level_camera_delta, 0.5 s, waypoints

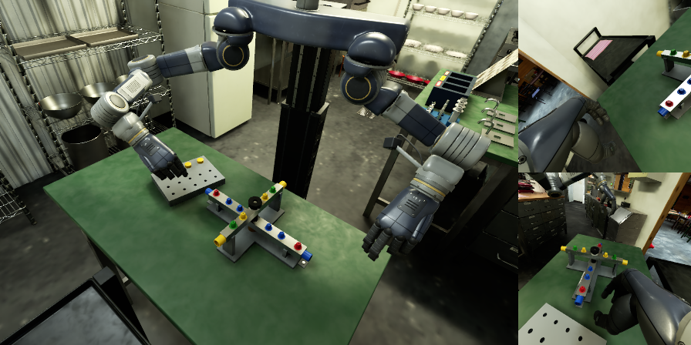R -194 528 623, 34 90 28, 68 -3 -73, 14, tips 15 26 124, 16 66 124, 6 43 74, -10 40 66, -21 39 59. L 276 468 349, -1 100 0, 75 1 66, 37, tips 15 -21 125, 23 -72 125, 6 -73 125, -10 -40 66, -21 -39 60. Base. Camera 1527, 4 64 77, 100 -6 0

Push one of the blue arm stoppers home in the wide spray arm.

R425539578520509479506t500496500i500505501m500500501r501500500l500500501 L500500500500500500500t500501500i500500500m500500501r500500500l500500500 B500500500
